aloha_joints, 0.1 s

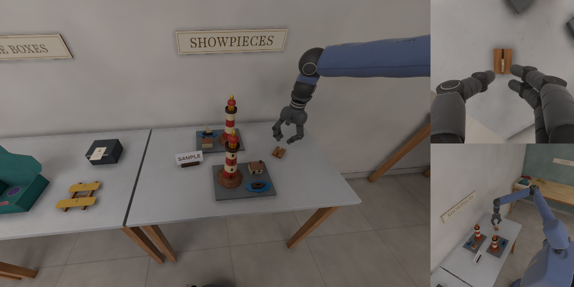R joints 112 44 -120 104 -73 12 95, 761 -310 105, 0 0 -100, 61 79 0, 24, tips 0 -24 177, 15 23 178, -15 22 178. Torso joints 631. Base. Camera 139 -2 651, 72 4 -69, 5 -100 0
[1.963, 0.774, -2.093, 1.820, -1.270, 0.206, 1.662, 0.16, 0.000, -0.024, 0.177, 0.015, 0.023, 0.178, -0.015, 0.022, 0.178, 0.631, 0.000, 0.000, 0.000]

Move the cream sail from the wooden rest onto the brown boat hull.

[1.945, 0.768, -2.100, 1.817, -1.259, 0.188, 1.623, 0.16, 0.000, -0.024, 0.177, 0.015, 0.023, 0.178, -0.015, 0.023, 0.178, 0.631, 0.000, 0.000, 0.000]
